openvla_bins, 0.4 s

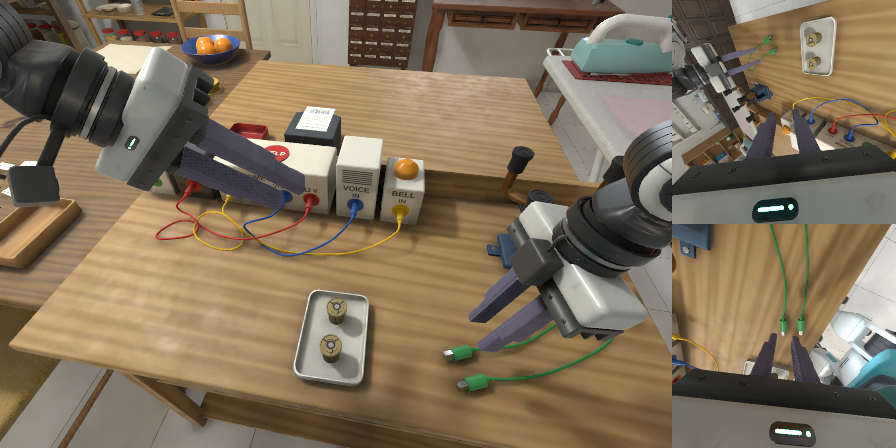R 193 135 412, -22 67 71, 3 73 -68, 27. L -62 -40 372, 71 31 63, -70 39 60, 31. Base. Head 10 47. Camera 487, 0 -68 -73

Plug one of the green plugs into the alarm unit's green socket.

115 146 145 129 107 101 54 129 128 128 127 129 129 62 128 128 128 128 128
